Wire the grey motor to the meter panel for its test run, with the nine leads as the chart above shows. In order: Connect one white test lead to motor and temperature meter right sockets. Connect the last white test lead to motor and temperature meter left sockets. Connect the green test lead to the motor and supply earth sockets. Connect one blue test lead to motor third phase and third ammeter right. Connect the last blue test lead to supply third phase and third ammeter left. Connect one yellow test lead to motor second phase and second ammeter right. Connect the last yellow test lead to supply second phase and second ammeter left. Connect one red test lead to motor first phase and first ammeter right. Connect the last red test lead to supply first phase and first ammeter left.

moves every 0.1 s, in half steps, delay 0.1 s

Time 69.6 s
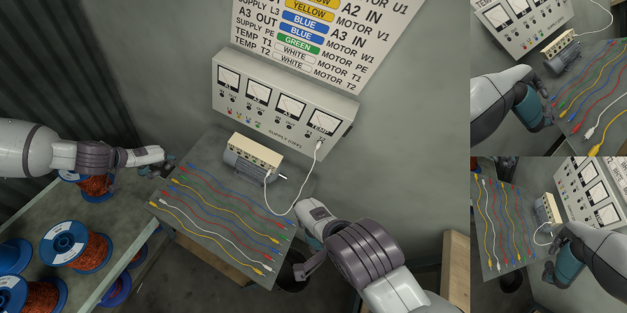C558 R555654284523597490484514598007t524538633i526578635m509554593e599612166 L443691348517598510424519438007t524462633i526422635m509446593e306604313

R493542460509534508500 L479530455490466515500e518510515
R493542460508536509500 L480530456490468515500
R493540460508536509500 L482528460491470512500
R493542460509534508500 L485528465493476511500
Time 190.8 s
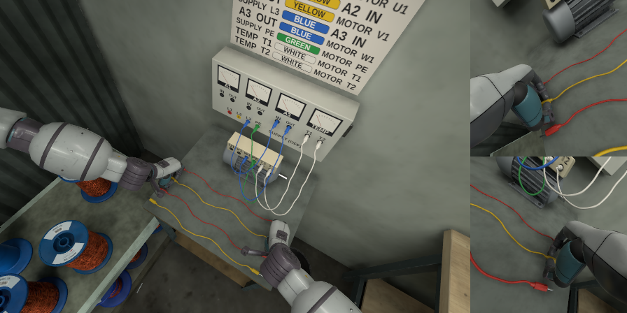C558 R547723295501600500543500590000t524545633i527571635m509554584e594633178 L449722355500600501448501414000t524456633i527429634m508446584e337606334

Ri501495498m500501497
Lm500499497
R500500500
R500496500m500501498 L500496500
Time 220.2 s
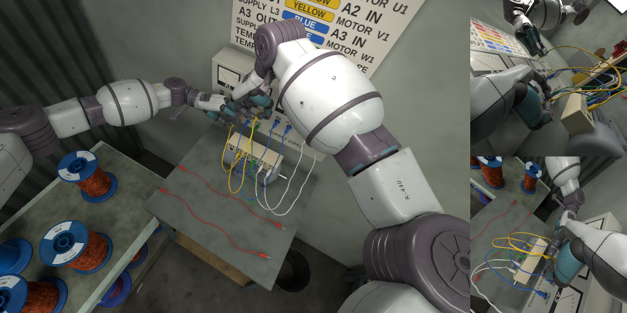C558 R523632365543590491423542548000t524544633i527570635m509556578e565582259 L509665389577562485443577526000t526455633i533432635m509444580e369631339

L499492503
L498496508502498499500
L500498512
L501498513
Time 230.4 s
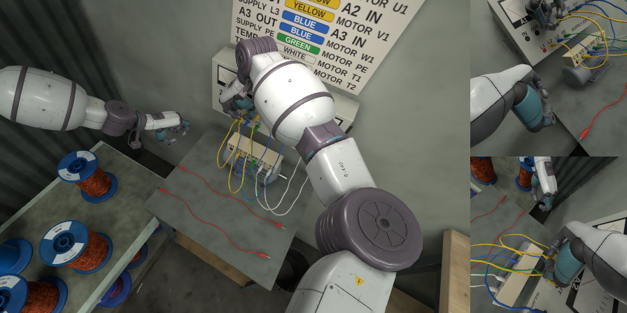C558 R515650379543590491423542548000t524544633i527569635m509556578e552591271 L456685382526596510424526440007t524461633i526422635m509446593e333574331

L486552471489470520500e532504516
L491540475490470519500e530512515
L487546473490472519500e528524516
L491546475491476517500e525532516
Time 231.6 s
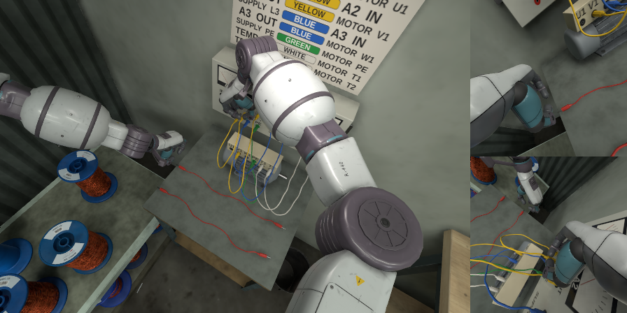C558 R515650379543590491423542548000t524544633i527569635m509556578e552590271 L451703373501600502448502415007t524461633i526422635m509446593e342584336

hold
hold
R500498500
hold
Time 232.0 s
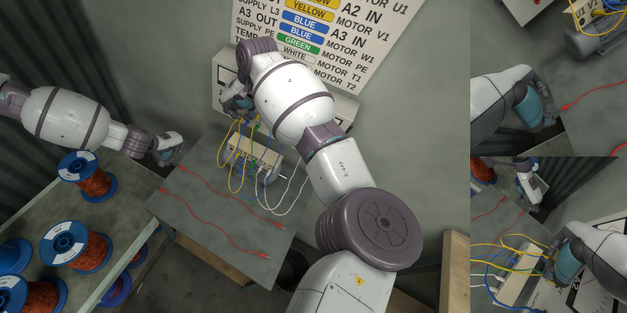C558 R515650379543590491423542548000t524544633i527569635m509556578e552590271 L450704373501600501448502415007t524461633i526422635m509446593e342584336

hold
hold
R503500505
R506498510
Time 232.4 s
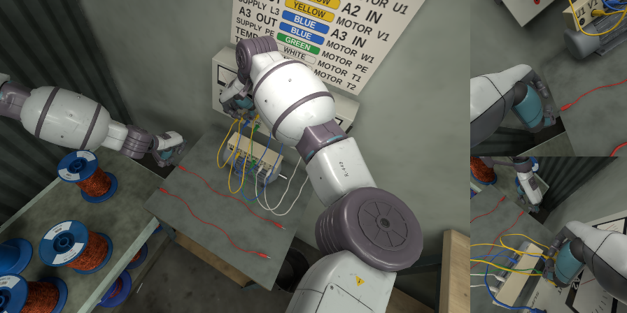C558 R515650379543590491423542548000t524544633i527569635m509556578e552590271 L450704373501600502448502415007t524461633i526422635m509446593e342584336

R507498512500502500500
R507500512
R506500510
R505500509
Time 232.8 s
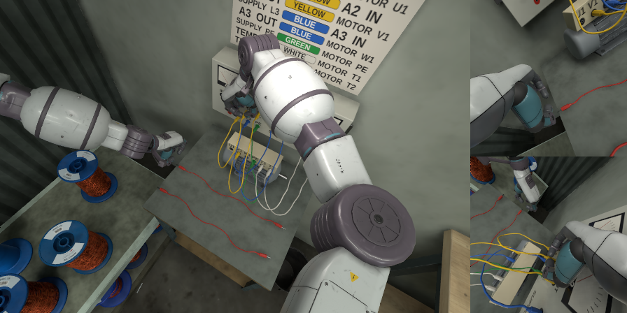C558 R516650382543590490424542549000t524544633i527569635m509556578e550590272 L450704373501600502448502415007t524461633i526422635m509446593e342584336

R504498507
hold
hold
hold
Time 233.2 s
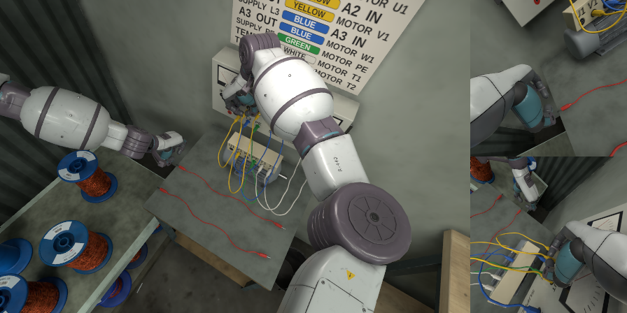C558 R517649383543590491423542549000t525544633i527570635m509556578e549591273 L450703373501600502448502415007t524461633i526422635m509446593e342584336

hold
R501500502502500499500
R501498502505498497500t502509497i502491494m500500502
R499496503509496495500t502514494i503486491
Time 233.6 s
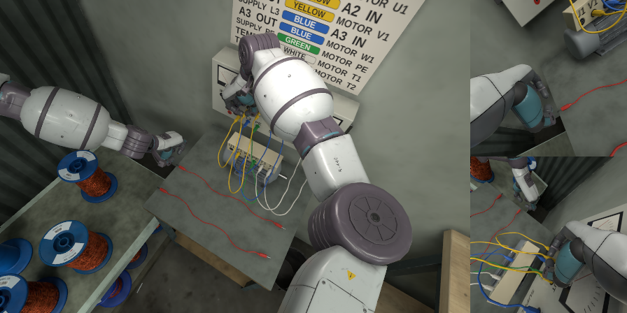C558 R517650383544590492424542549000t525544633i527569635m509556578e549591273 L450704373501600502448502415007t524461633i526422635m509446593e342584336

R498494504512494493500t502515494i503485491m500500501
R498492504513492495500m500500499
R498492504510494497500i503484490
R499492505505498497500
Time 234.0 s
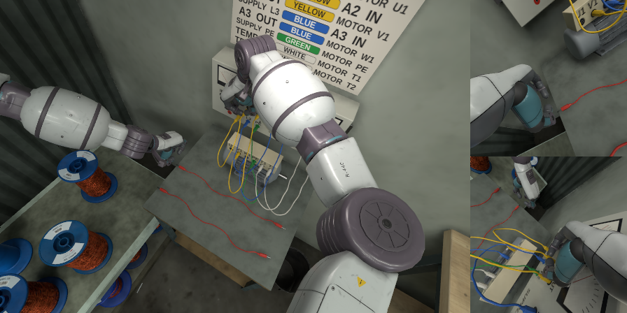C558 R516649384547588501423541549000t525545633i528570636m509556579e552590270 L450703373501600502448502415007t524461633i526422635m509446593e342584336

R500494509
R503494510
R506496510
R506498510
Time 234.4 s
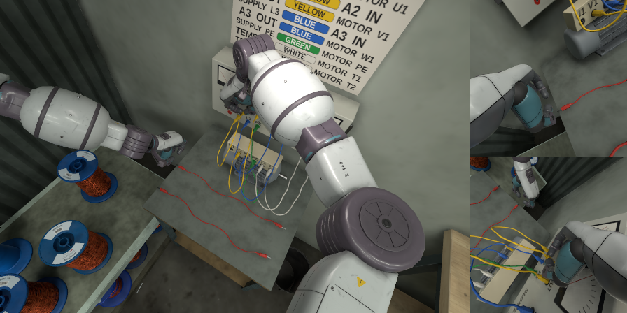C558 R516648385548587502423541549000t526545634i527570636m509556579e552590271 L450703373501600502448502415007t524461633i526422635m509446593e342584336

hold
R503496505
R503496505502500499500
hold
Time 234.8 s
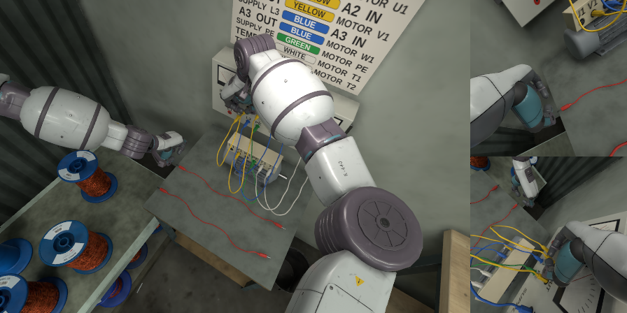C558 R517648385548587502423541549000t526544634i527570636m509556579e552590271 L450703373501600502448502415007t524461633i526422635m509446593e342584336

Rt501511494i503488492
R502496503t500504499i501496498
Rt499500500i499500500
R500498500t499499500i498501500
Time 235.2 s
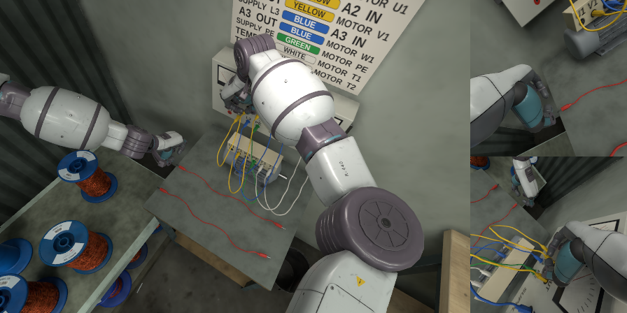C558 R517648385549587503423541549000t526544634i529570636m509556579e552590271 L450703373501600502448502415007t524461633i526422635m509446593e342584336

Rt500499500i499501500
R500502496498500501500t500499500i500501500e503494498
R498504492498498501500t500497500i499503500
R496506489498498501500t500496500i500503500
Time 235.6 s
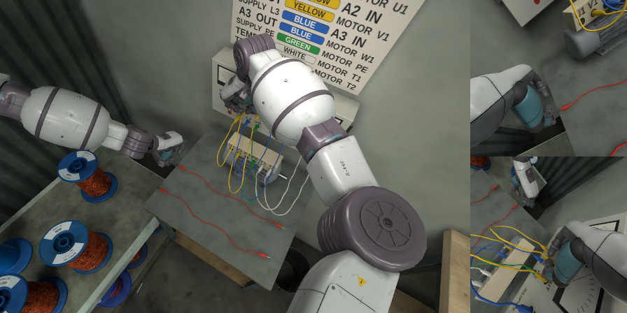C558 R517648385549587503423541549001t526543634i527572636m509556579e552589271 L450704373501600501448502415007t524461633i526422635m509446593e342584336

R495504487497498502500t500498499i500503499m500499504
R496504489497496502500t499500499m500498509
R498504492t499501499m500498509
R500504496t499501500m500500507
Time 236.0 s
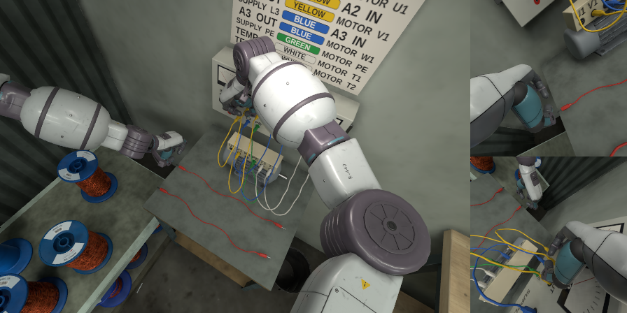C558 R516649382548588502421541546004t525540633i527575635m509554586e554590270 L450704373501600502448502415007t524461633i526422635m509446593e342584336

Rm500501505
hold
hold
R500500500499500498500t500502500i500498500m500500501
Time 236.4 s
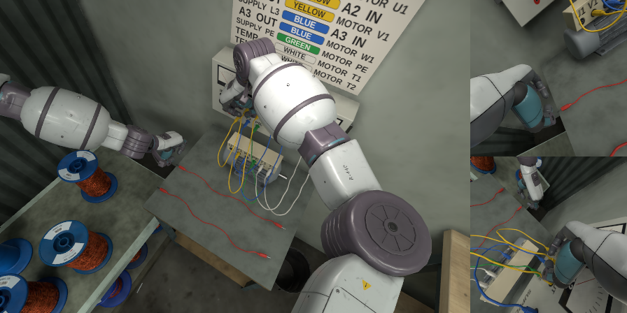C558 R516649382548588502421541546004t525541633i527575635m509555592e554590269 L450704373501600501448502415007t524461633i526422635m509446593e342584336

Rt499505500i500495501
R501500502
Rt500504500i501495500
Rt500498500i501494500
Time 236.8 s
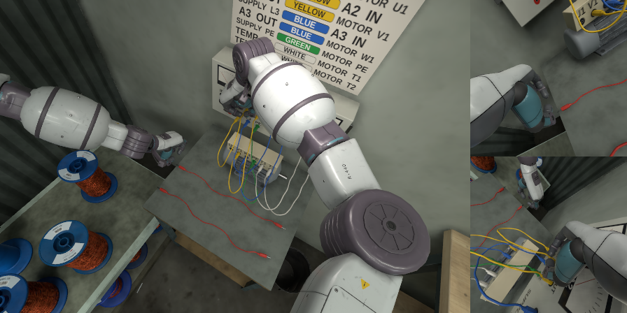C558 R516649382548588502422542546000t524545634i527571636m509554592e554590270 L450704373501600502448502415007t524461633i526422635m509446593e342584336

Rt500502498i500496498
R501500502t501510495i502491494m500500497
R502500503t502517492i503486491m500499496
R502502508t502517492i503486491m500500496
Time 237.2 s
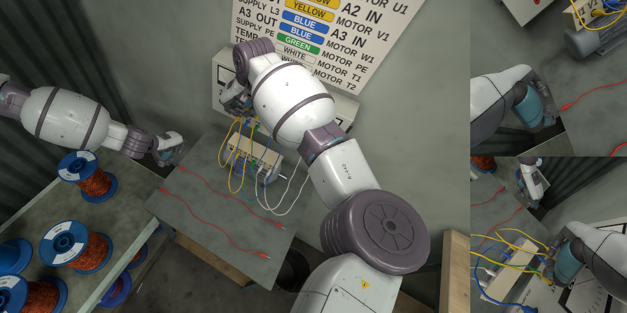C558 R516649382548588502422542546000t525545633i528567635m509555591e554590270 L450704373501600502448502415007t524461633i526422635m509446593e342584336

R505504513m500500496
R507506517m500500496
R510506517m500500496
R511506519i503486492m500500496
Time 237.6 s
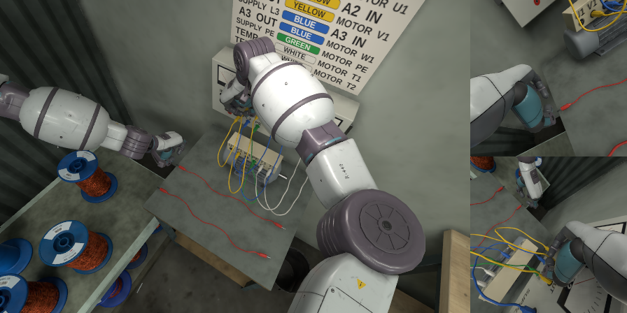C558 R516650383548588502422542546000t526546632i528567635m509554585e552590270 L450703372501600502448502415007t524461633i526422635m509446593e342584336

R513506523
R511506519m500500496
R513508523
hold
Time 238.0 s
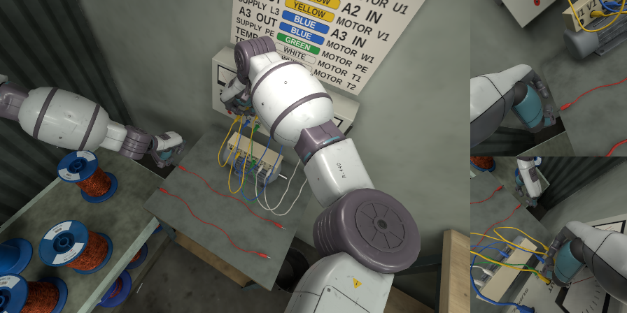C558 R517650384548587502422542546000t527546632i528567635m509554581e551591271 L450703372501600502448502415007t524461633i526422635m509446593e342584336

Rm500501498
hold
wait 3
R512506516
R510504513
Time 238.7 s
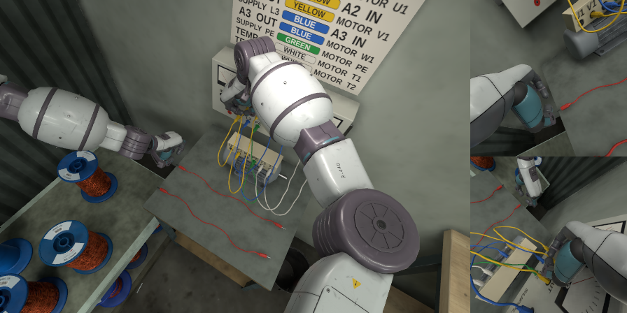C558 R517650384549587503422542546000t527546632i528567635m509555578e551591271 L450703372501600502448502415007t524461633i526422635m509446593e342584336

R507502508
R504500502
R502498499
R498498497
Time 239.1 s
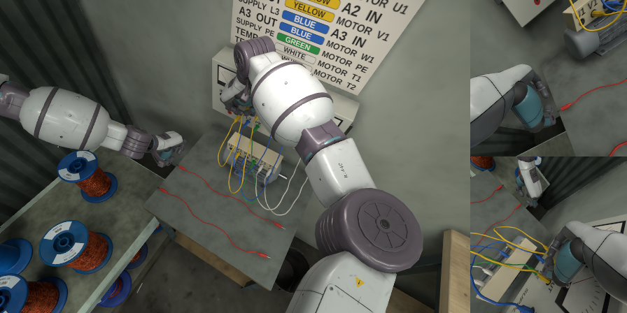C558 R517649384549587503422542546000t527546632i528567635m509555578e552591271 L450703373501600502448502415007t524461633i526422635m509446593e342584336

hold
hold
hold
hold
